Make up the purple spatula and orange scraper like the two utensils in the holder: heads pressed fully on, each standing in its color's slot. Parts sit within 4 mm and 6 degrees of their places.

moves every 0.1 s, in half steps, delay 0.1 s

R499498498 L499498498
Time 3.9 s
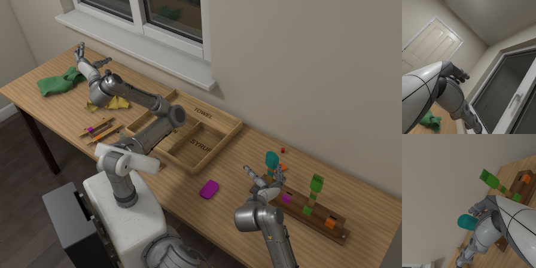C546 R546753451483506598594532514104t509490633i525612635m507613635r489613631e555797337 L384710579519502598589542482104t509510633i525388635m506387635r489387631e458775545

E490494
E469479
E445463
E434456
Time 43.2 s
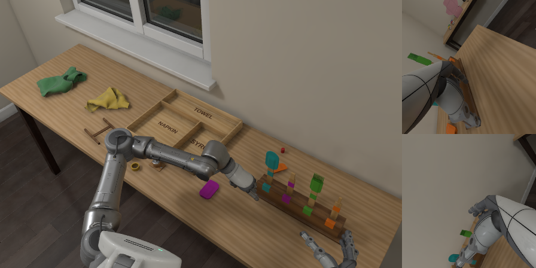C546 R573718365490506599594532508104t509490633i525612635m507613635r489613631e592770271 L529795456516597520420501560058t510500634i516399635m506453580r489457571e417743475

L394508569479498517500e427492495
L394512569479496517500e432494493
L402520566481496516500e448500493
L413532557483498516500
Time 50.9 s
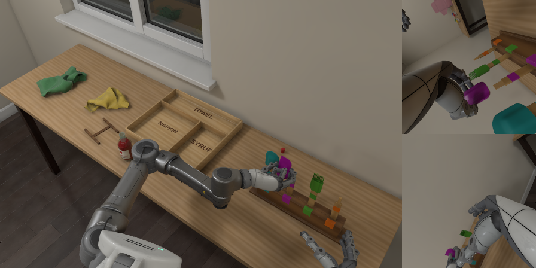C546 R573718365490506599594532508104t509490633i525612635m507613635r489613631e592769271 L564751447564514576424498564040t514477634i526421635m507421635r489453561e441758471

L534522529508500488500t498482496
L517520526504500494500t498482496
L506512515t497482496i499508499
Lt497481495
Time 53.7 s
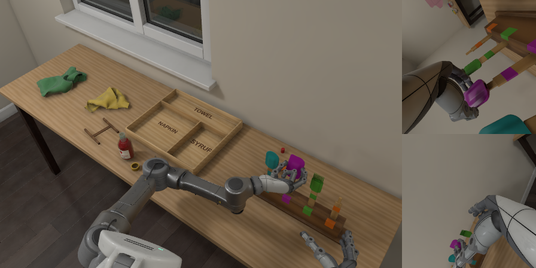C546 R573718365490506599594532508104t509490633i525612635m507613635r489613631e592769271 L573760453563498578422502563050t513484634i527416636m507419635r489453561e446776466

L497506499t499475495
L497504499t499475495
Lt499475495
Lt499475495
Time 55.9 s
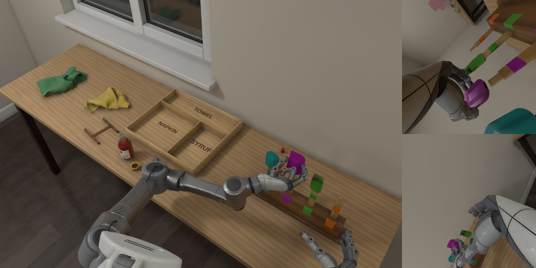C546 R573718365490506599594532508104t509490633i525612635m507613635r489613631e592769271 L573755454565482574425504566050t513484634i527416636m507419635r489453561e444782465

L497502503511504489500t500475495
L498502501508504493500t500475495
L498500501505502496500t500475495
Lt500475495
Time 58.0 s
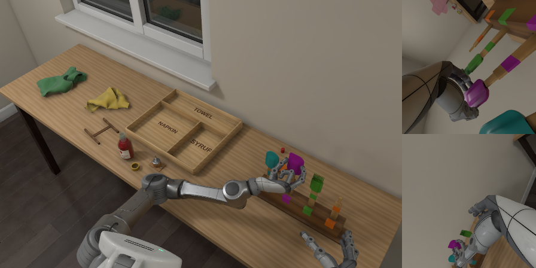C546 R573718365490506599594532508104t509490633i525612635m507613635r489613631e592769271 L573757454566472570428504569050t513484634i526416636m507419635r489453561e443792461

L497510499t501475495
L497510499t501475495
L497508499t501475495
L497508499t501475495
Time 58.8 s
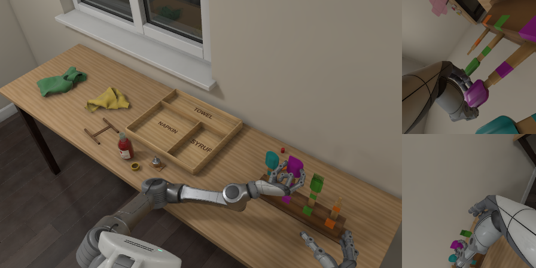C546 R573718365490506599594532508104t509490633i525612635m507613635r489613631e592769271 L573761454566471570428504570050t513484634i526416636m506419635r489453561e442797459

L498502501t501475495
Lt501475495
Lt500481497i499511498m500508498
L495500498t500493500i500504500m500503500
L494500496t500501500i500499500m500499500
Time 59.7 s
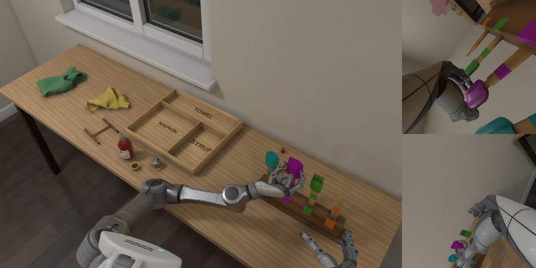C546 R573718365490506599594532508104t509490633i525612635m507613635r489613631e592769271 L573762453566472570428504569054t513486634i526414636m506417635r489453561e442797459

L505454507486496514500t499506500i500493500m500492500r500501503
L506444510482494520500t499506500i499493500m500491500r500501506
L509434511479492524500t499503500i499496500r500501506
L509428516480492525500r500501506
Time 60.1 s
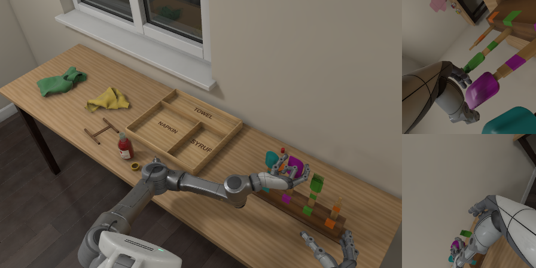C546 R573718365490506599594532508104t509490633i525612635m507613635r489613631e592769271 L575753455566486574425503567067t512491634i526407636m506409636r489455565e444781465

L500430526486494525500r500502505
L488438539496496523500
L476458553506496519500
L471480557513498516500r500500501e463430511
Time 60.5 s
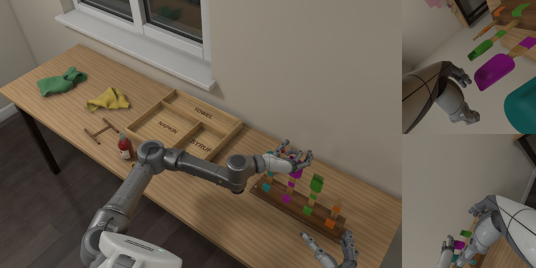C546 R573718365490506599594532508104t509490633i525612635m507613635r489613631e592769271 L575741462563501577423494563068t512492634i525407636m506407635r489457571e445755470

L478502541511500511500
L488514522507502506500
L494524507
L497522503
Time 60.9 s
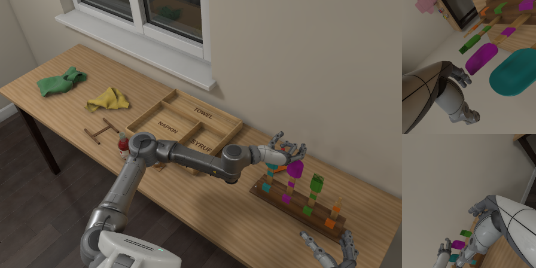C546 R573718365490506599594532508104t509490633i525612635m507613635r489613631e592770271 L571742469563500577424485563069t512492634i525407636m506407635r489456571e439746472

L497520499
L497520499
L497524499i502500500
L499528503i503499499
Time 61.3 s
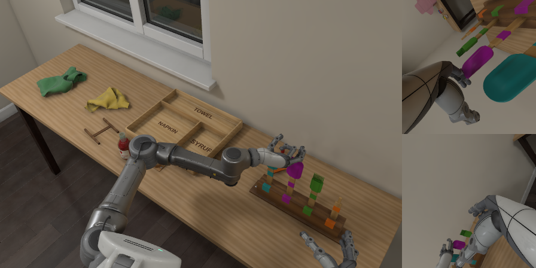C546 R573718365490506599594532508104t509490633i525612635m507613635r489613631e592769271 L571745469563500577424485563068t512492634i522408636m506407635r489456571e438750472

L499532503
L499534503
L501534502i507496500
L501532502i508496500
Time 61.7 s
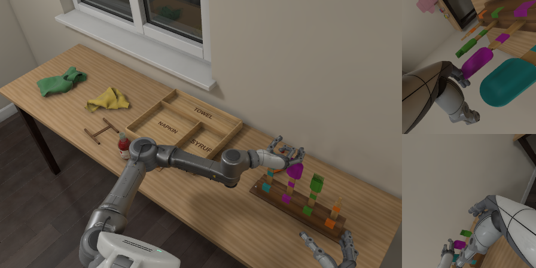C546 R573718365490506599594532508104t509490633i525612635m507613635r489613631e592770271 L571748469563501577423487563067t512492634i521409635m506407635r489456571e438753472

Li507496500
Li508496500
Li509496500
L501516502i510496500
L500504500i510496500
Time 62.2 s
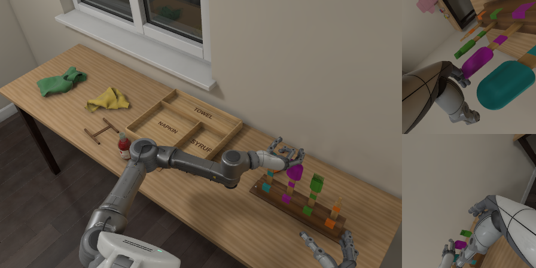C546 R573718365490506599594532508104t509490633i525612635m507613635r489613631e592770271 L571748469563501577423488563068t512492634i522408635m506407635r489456571e438754472

L498488501i510496500
L498472501i510497500
L498462501
L497468499i504500500
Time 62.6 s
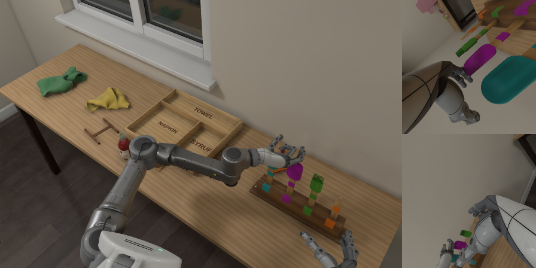C546 R574719366490506599594532508104t509490633i525612635m507613635r489613631e592770271 L571745470564501577424486563070t512492634i532404635m506407635r489456571e438751472

L495482498i495502500
Li493502500
Li493502500
hold
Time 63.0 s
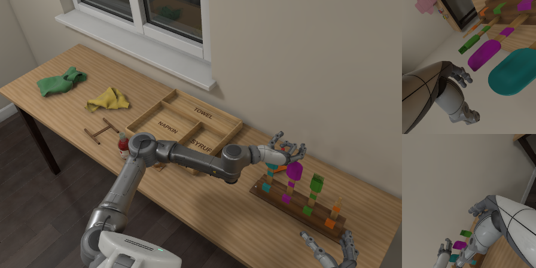C546 R573718365490506599594532508104t509490633i525612635m507613635r489613631e592769271 L571742469563500577424485563069t512492634i528406635m506407635r489456571e438747472

hold
L497500499
hold
hold
hold
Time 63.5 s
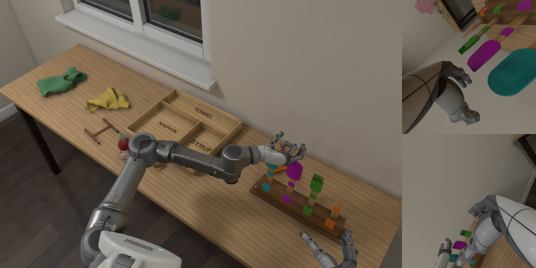C546 R573718365490506599594532508104t509490633i525612635m507613635r489613631e592769271 L571742469563500577424485563069t512492634i526407635m506407635r489456571e438747472

L497512503
L500522504
L500524504
L498516501
L495510498
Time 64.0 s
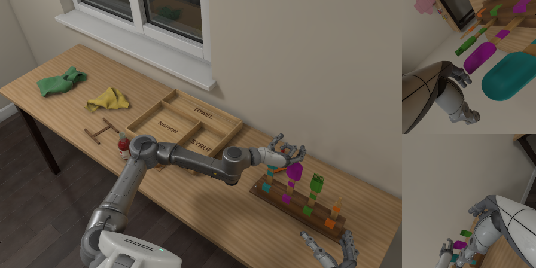C546 R573718365490506599594532508104t509490633i525612635m507613635r489613631e592769271 L572746470563500577424485563069t512492634i526407635m506407635r489456571e439750472

L494504496
L496502495
L496502495
L496500495
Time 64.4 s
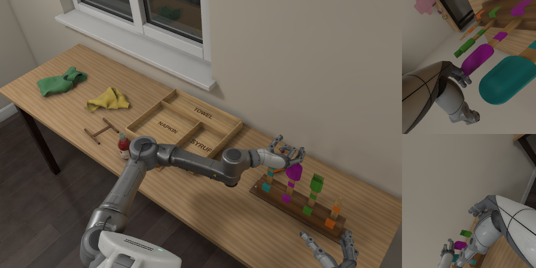C546 R573718365490506599594532508104t509490633i525612635m507613635r489613631e592769271 L571747470563500577424485563068t512492634i525407635m506407635r489456571e438752472

L495498498
L495492498
L496486500
L497480499
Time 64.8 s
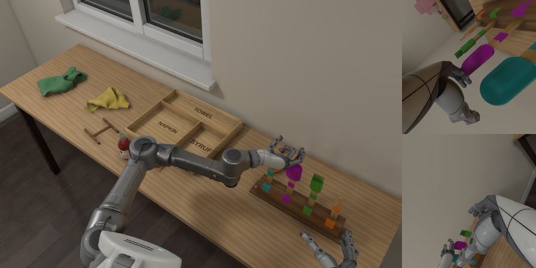C546 R573718365490506599594532508104t509490633i525612635m507613635r489613631e592770271 L571747469563500577424485563068t512492634i525407635m506407635r489456571e438751472

L497478499
L496484500
hold
hold
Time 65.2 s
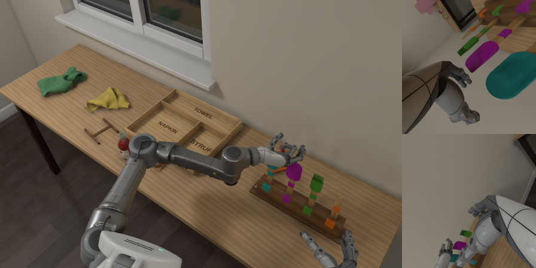C546 R573718365490506599594532508104t509490633i525612635m507613635r489613631e592769271 L571743469563500577424485563068t512492634i526407635m506407635r489456571e438748472

L497498499
hold
hold
hold
hold
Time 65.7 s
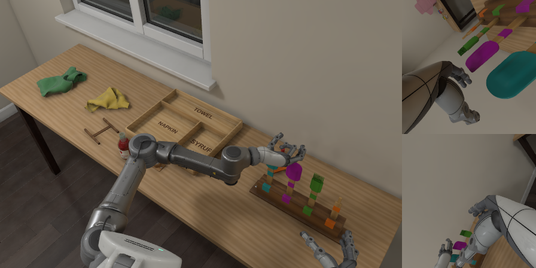C546 R573718365490506599594532508104t509490633i525612635m507613635r489613631e592769271 L571743469563500577424485563068t512492634i526407635m506407635r489456571e438748472

hold
L493482494i500502500m500501500
L490464491t500501500i500501500
L490442491t500495500i500503500m500503500r500500499
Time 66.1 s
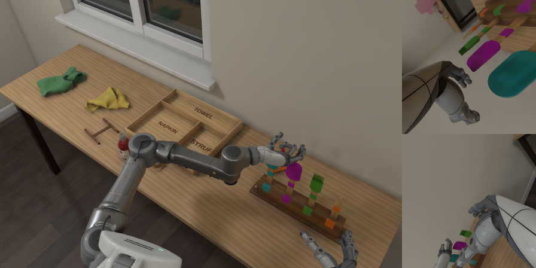C546 R573718366490506599594532508104t509490633i525612635m507613635r489613631e592769271 L571741468563500577424485563068t512492634i526408635m506407636r489456571e438747472

L491432495t500500499i500501500m500501500r499500500
L495430498i500501500m500501500r499500500e499436492
L496440500t500500499r500500501e497444493
L496454500t500499500e500462494
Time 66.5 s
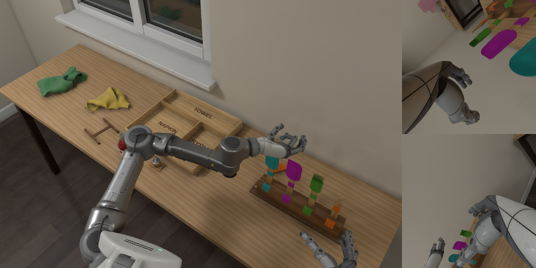C546 R573718365490506599594532508104t509490633i525612635m507613635r489613631e592769271 L570728468563500577424485563066t512491633i526409635m506409636r489456571e437737471

L497468499e505482496
L497482499
hold
L496498500
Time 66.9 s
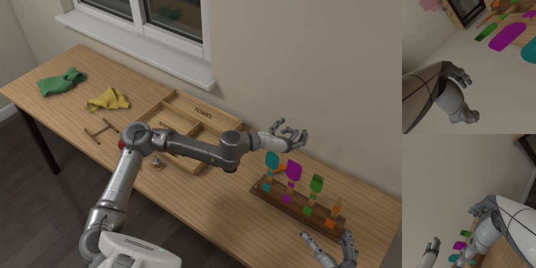C546 R573718365490506599594532508104t509490633i525612635m507613635r489613631e592769271 L570723467563500577424485563064t512490634i526409635m506409636r489456572e437731470

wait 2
B506500500
B517500500
B530501500
B540501500
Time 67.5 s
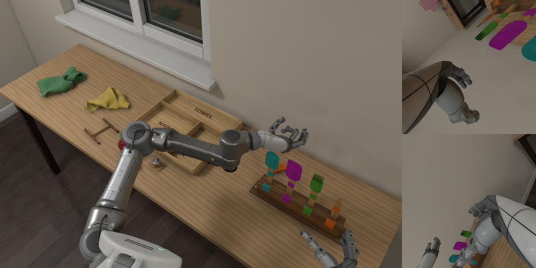C546 R574718366490506599595532508104t509490633i525612635m507613635r489613631e593769273 L571722468563500577424485563064t512490634i526409635m506409636r489456572e439731472

B548501500
B552501501
B554501501
B552500501
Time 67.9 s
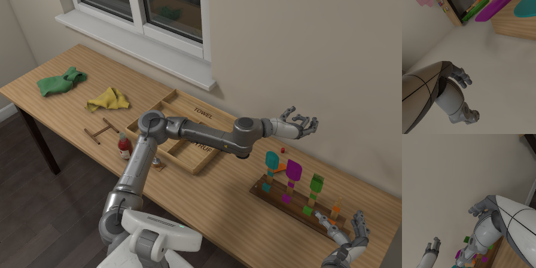C546 R587719382490506599594532508104t509490633i525612635m507613635r489613631e605770288 L583723484563500577424485563064t512490634i526409635m506409636r489456572e451731487

B546500500
B537501500
B526501500
B514500500
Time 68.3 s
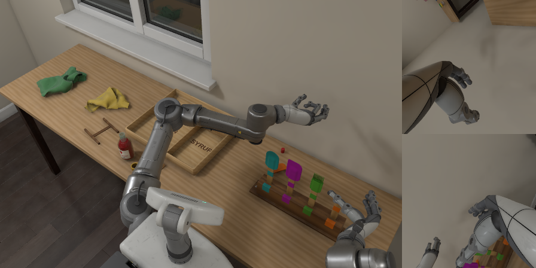C546 R599719397490506599594532508104t509490633i525612635m507613635r489613631e617769303 L596724499563501577424484563064t512490634i526409635m506409636r489456572e462731502

hold
hold
hold
hold
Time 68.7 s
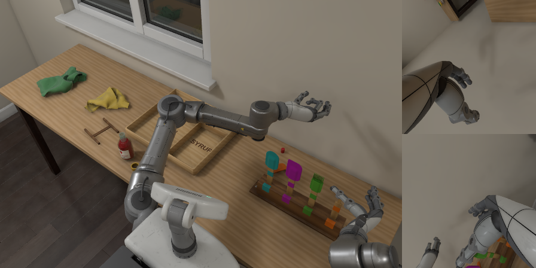C546 R601718399490506599594532508104t509490633i525612635m507613635r489613631e620769305 L597722501563500577424485563064t512490634i526409635m506409636r489456572e465731504

L498504505
L491516499498500501500
L481534497496502506500
L474556500487504516500
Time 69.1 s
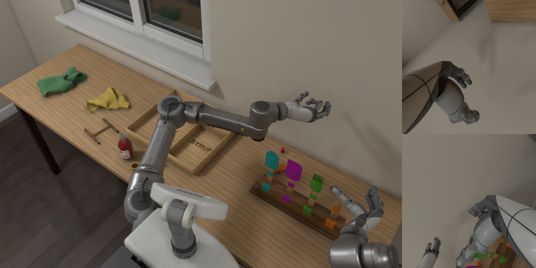C546 R601718400490506599594532508104t509490633i525612635m507613635r489613631e620769305 L597724502563501577424485563064t512490634i526409635m506409636r489456572e464732504

L468570502478506526500
L467578503470508534500
L467582503466510540500
L467582503463510543500
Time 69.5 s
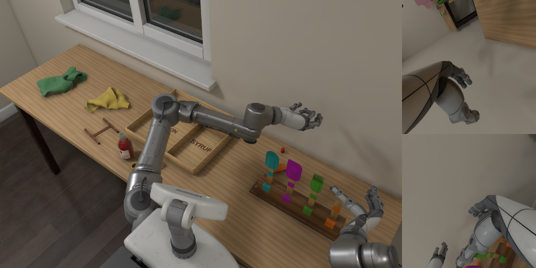C546 R601718400490506599594532508104t509490633i525612635m507613635r489613631e620769305 L592739502565521573429481568064t512490634i526409635m506409636r489456572e458729505

L467582503464510545500
L467584505464508545500
L467584505463508543500
L467586505462508544500
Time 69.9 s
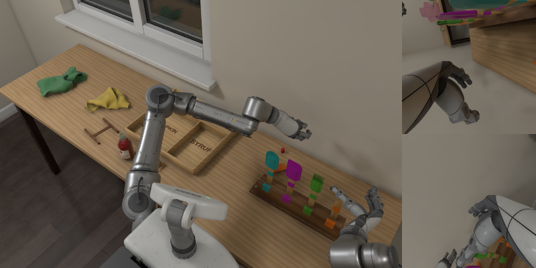C546 R601718400490506599594532508104t509490633i525612635m507613635r489613631e620770305 L585758502558556560440479577064t512490634i526409635m506409636r489456572e456715501

L468586502462510544500
L470588501462510545500
L470590501462510545500
L473590502462510545500
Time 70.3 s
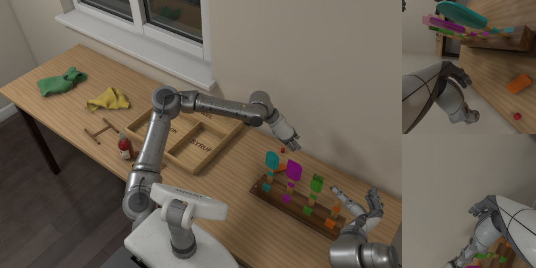C546 R601718400490506599594532508104t509490633i525612635m507613635r489613631e620769305 L579777503540583538451484586064t512490634i526409635m506409636r489456572e462719502

L474590504463508543500e574572496
L480586504466508540500e581568487
L484580504469508536500e583564477
L488572503476506531500e576564474
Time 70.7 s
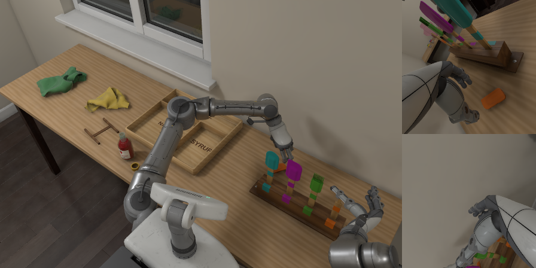C546 R601718400490506599594532508104t509490633i525612635m507613635r489613631e620769305 L573796502515598513461494592064t512490634i526409635m506409636r489456572e475733501

L492562501484504524500e566560476
L496550500491502515500e547544479
L497534499494502507500
L496516500
